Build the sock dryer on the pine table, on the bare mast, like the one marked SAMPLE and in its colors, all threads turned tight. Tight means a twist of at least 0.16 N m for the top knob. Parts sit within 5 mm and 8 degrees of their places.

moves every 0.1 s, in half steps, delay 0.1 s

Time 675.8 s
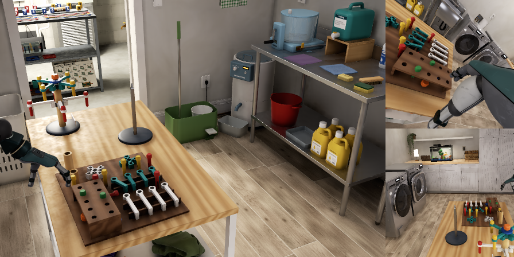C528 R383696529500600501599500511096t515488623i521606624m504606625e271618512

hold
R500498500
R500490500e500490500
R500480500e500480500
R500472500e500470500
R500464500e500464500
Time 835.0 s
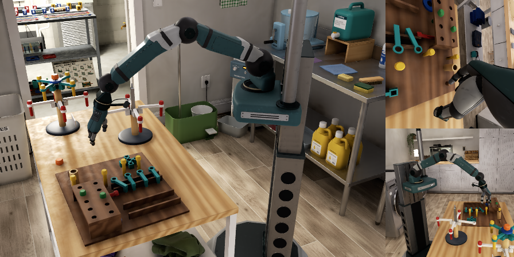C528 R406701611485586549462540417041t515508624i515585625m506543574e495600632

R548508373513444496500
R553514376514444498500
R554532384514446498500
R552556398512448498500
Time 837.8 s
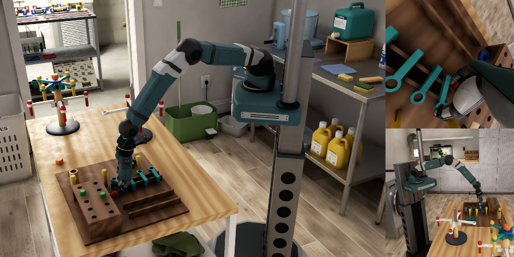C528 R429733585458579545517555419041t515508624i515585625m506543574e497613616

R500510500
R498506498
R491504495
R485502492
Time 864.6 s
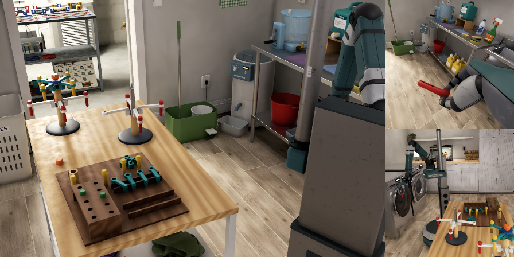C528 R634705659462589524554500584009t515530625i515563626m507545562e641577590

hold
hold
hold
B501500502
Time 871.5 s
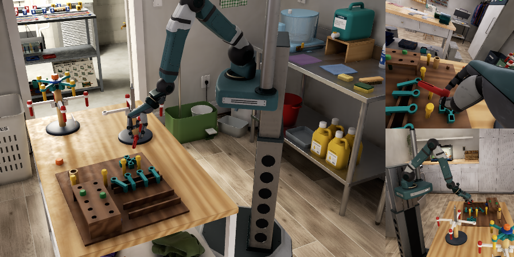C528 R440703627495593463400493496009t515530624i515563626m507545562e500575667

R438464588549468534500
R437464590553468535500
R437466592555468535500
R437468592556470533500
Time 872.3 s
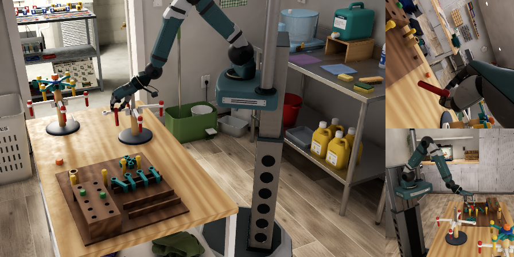C528 R413689666454585526425478438009t515530624i515563626m507545562e498572682

R444478587563478522500
R447484580558480520500
R458498564546486516500
R471508546532490511500
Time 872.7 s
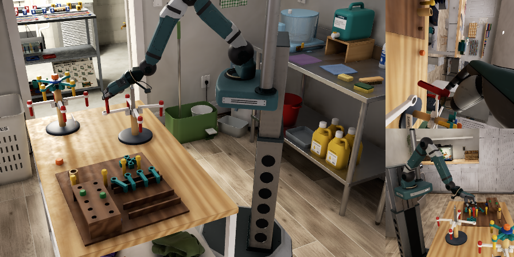C528 R401684684437560548438497422008t515530624i515563626m507545562e494575687

R486508525517494505500
hold
R500500502500500500500
R500502500500500500500
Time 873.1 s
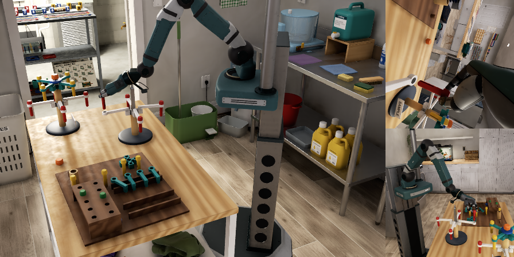C528 R398685688433553552440504420008t515530624i515563626m507545562e492576688

R500504500
R502512500
R502524500
R502532500
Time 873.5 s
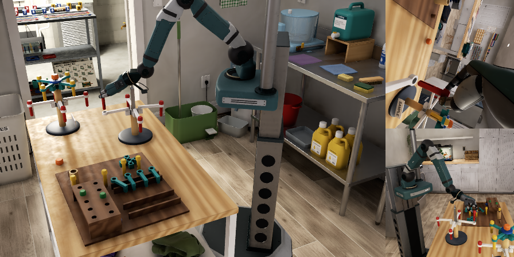C528 R398687688433553552440504420008t515530624i515563626m507545562e491578688

R500536500
R500546502
R500558502
R500560502
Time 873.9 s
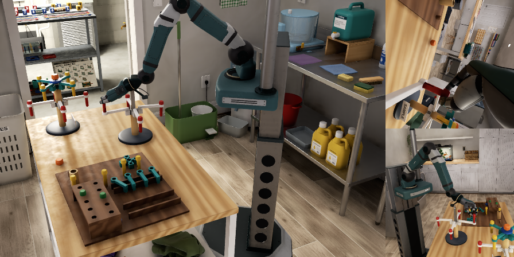C528 R398696688433553552440504420008t515530624i515563626m507545562e485585688

R498554502
R500532502
hold
hold
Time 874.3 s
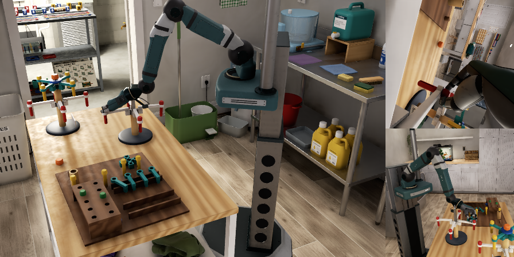C528 R398705689433553553440504420008t515530624i515563626m507545562e481590688

Rt502510497
hold
Rt501506499i501494499
Rt500501500i500499500
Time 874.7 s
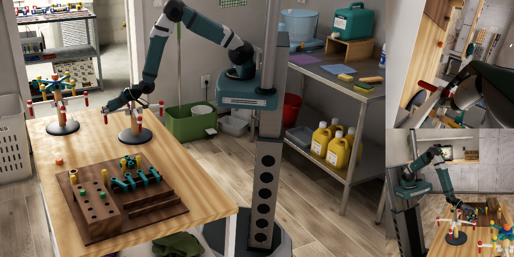C528 R398705689433553553440504420009t515530624i515563626m507545562e481590688

Rt500498500i500502500
Rt500496500i500503500
Rt500493500i500508500m500500502
Rt500493500i500508500
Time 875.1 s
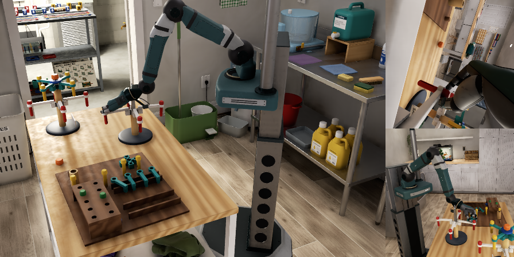C528 R398705689433553553440504420013t515527624i515566626m507545562e481590688

Rm500499508
Rt500498500i500502499m500498508
Rm500499507
Rm500500504
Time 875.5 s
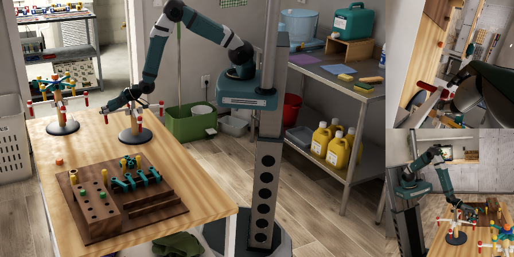C528 R398705689433553553440504420022t515521624i515573625m507543571e481590688

hold
hold
R498474500m500501501
R498448498498500500500t501494500i500506500
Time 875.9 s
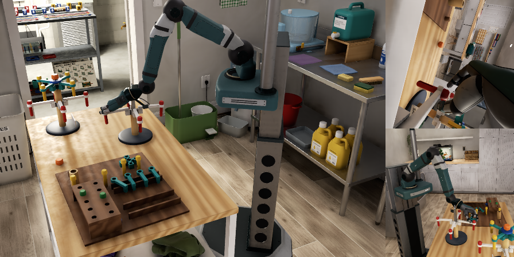C528 R398704689433553553440504420022t515521624i515573625m507543573e482589688

R497434484490502500500
R496440464479506496500i500504500
R486470433460510491500
R482502408443516488500
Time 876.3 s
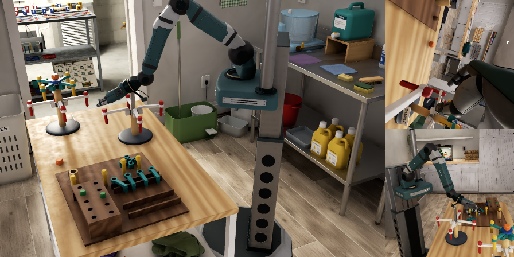C528 R397692683436559548438496422031t515515624i515578625m507544574e488581686

R477522390434520483500
R477528382432522481500
R479532380431524479500
R479534380431526478500
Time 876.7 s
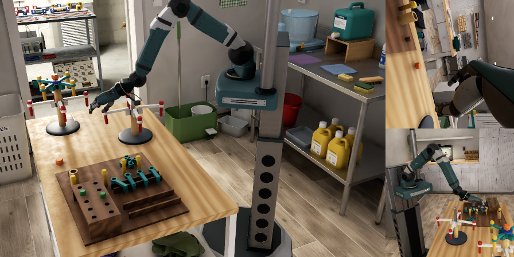C528 R393698660450583523425472440031t515515624i515578625m507544574e485587677

R477534380433528475500
R479536380435528475500
R479536382436528473500
R479538382436530473500
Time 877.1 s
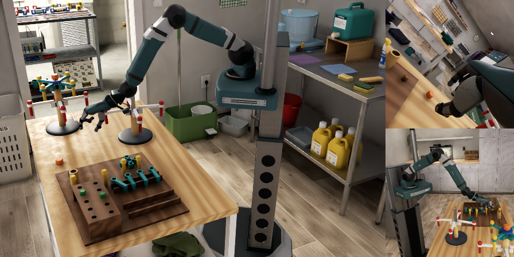C528 R389706634467594488410465472031t515515624i515578625m507544574e481598668

R479538382438532470500
R480540386440532470500
R481542392444532469500
R485544401450530472500
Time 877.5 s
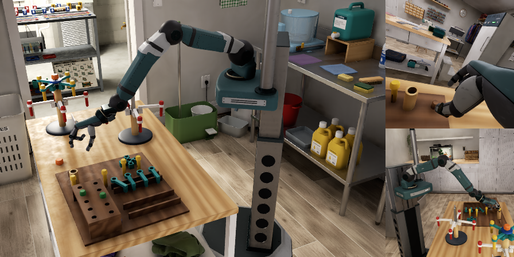C528 R385713609481586454402482506031t515515624i515578625m507544574e478613658

R489542423462524478500
R491538449473516486500
R496522476487508494500
R499508494
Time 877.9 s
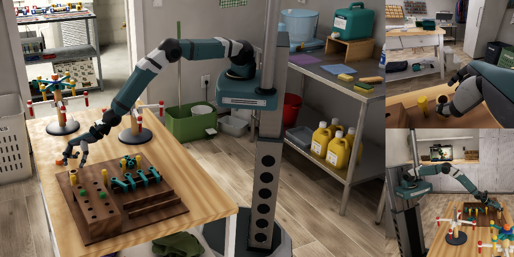C528 R382722594484575436403500524031t515515624i515578625m507544574e478626653

R500500500
R500500502500500500500
R500502500
R500516502
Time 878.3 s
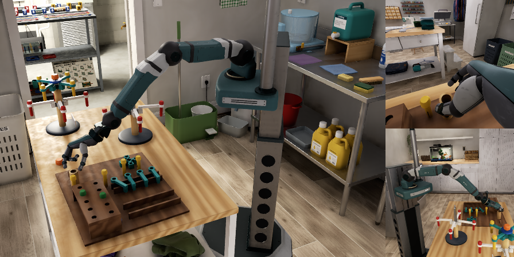C528 R382722593484575436403500524031t515515624i515578625m507544574e478626653

R502530502
R500534502
R500528502
R500516502
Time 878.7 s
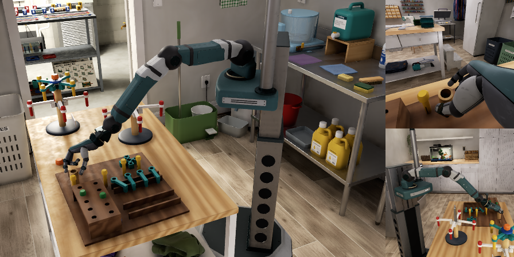C528 R382728594484575436403500524031t515515624i515578625m507544574e477631653

hold
R500500500
Rt500506500i500495500
hold
Rt500506500
